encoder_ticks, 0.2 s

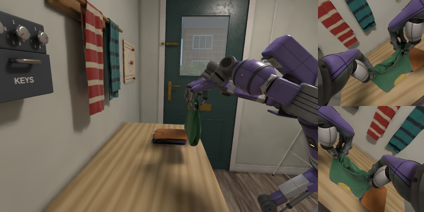R joints 131 31 -68 88 68 -84 46, 627 -75 280, 7 10 -99, 98 16 9, 3, tips 17 38 124, 23 56 125, 4 56 124, -12 51 122. L joints 138 30 -79 87 74 -79 51, 626 55 281, 7 -10 -99, -98 15 -9, 2, tips 16 -40 123, 20 -57 125, 4 -56 124, -12 -53 122. Torso joints 338. Base. Camera 760 824 449, 5 -98 -21, -100 -6 2
3535,2405,1276,3049,2826,1089,2576,3,17,38,124,23,56,125,4,56,124,-12,51,122,3618,2391,1152,3038,2887,1155,2627,2,16,-40,123,20,-57,125,4,-56,124,-12,-53,122,338,0,0,2048

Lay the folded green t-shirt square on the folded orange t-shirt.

3534,2407,1277,3050,2828,1089,2574,0,19,67,111,20,39,118,4,50,121,-12,51,122,3619,2389,1152,3036,2887,1153,2628,0,18,-65,111,20,-41,118,4,-51,121,-12,-53,122,338,0,-25,2047
